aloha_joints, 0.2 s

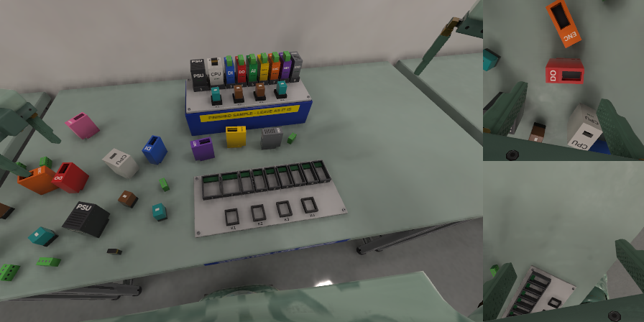R joints 124 73 -97 93 150 -136 116, 451 -463 250, 0 1 -100, -70 -71 -1, 110. L joints 131 68 -125 107 130 -100 139, 452 386 141, -1 0 -100, 96 -28 -1, 78. Torso joints 295. Base. Head -7 55. Camera 155 -9 469, 57 -7 -82, -12 -99 0
[2.287, 1.194, -2.178, 1.865, 2.276, -1.745, 2.421, 0.71, 2.170, 1.281, -1.692, 1.617, 2.614, -2.372, 2.024, 1.00, 0.295, 0.000, 0.000, 0.000, -0.121, 0.961]

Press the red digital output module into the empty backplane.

[2.224, 1.195, -2.185, 1.877, 2.193, -1.655, 2.567, 0.71, 2.167, 1.282, -1.692, 1.603, 2.606, -2.378, 2.012, 1.00, 0.296, 0.000, 0.000, 0.000, -0.121, 0.961]
